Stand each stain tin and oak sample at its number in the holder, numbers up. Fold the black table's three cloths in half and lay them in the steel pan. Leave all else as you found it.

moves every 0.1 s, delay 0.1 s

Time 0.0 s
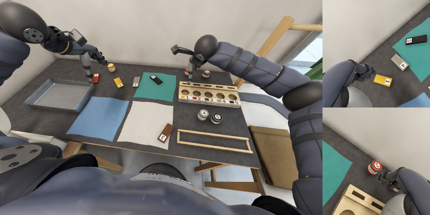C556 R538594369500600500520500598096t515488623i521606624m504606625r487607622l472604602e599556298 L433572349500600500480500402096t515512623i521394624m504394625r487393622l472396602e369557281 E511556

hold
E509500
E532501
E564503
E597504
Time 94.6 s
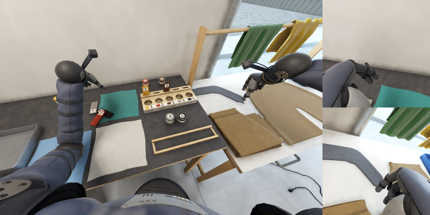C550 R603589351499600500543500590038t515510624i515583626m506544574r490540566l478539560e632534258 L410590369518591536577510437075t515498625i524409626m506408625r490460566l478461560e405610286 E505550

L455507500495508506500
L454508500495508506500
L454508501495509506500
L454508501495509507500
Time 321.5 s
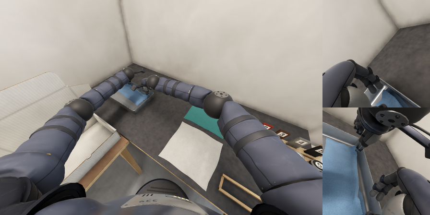C550 R476624394492598520464478591026t515526624i524567626m506568625r490540566l479539559e555570313 L440625423486596526543529415027t515474625i523432626m507433625r490460566l479461559e421582316 E505550

R539496484498505500500t500498500i500502500m500501500 L540497486497506499500t500502500i500499500m500498500e506500502
R541497483498505500500m500501500 L541497485497507499500e507499503
R542497482497506500500t500498500m500502500 L541496486498507500500i500498500e509500503
R542497483497506500500 L541497486497506500500m500499500
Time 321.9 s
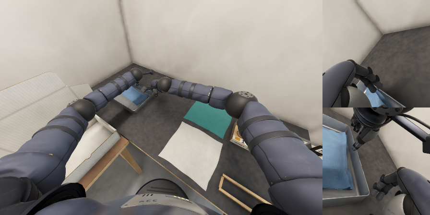C550 R494623386493598519471480594029t515525624i524569626m506569626r490540566l479539559e574569311 L458623416489596524535526410030t515475625i523431626m507431625r490460566l479461559e424582317 E505550

R541497483498505500500i500501500 L542497486497507499500t500501500m500499500
R541497483498505499500t500499500m500501500 L541497485497507499500
R541497483497506499500t500499500i500502500m500501500 L540497485497507500500t500502500i500499500m500499500
R541496483497506500500 L540496486498507500500m500499500
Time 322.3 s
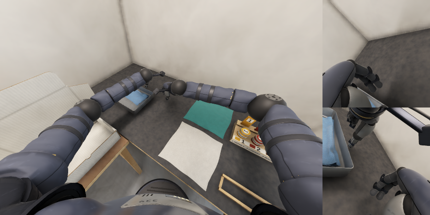C550 R512622379495599516480483596032t515524624i524570626m506570626r490540566l479539559e591567306 L476622410492597521526522406032t515476625i523430626m507430625r490460566l479461559e430583318 E505550

R541496484498505500500t500498500m500501500 L541496486498506500500t500502500i500498500m500498500e518497504
R541498484498505500500m500501500 L542497485497507500500e519496504
R541499483498506500500i500501499 L541498485497507500500e520497503
R541500483497507499500 L540501484497508499500
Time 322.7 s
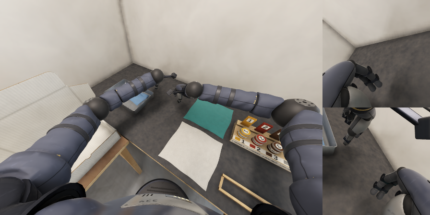C550 R530620371496599514488486598035t515522624i524571626m506571626r490540566l479539559e605565297 L494621403493598518516519403035t514478625i523428626m507428625r490460566l479461559e439582320 E505550

R541502483497507499500t500499500i500501500m500501500 L539502483497509499500t501501500i500499500m500499500
R540504484497507500500 L539504482496509499500
R541505484497508500500i500501500m500502499 L539504481496509500500t500501500
R541505484497508500500m500501500 L539504481497509500500
